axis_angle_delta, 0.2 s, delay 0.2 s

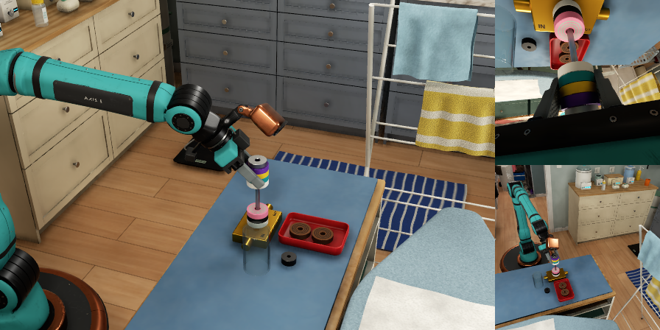R 740 -68 169, 64 4 -77, -6 100 0, 46. Camera 759 -1250 937, -3 85 -53, 100 3 -1

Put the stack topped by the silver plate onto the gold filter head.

position: 0.0 0.0 -4.7; gripper: 3.6
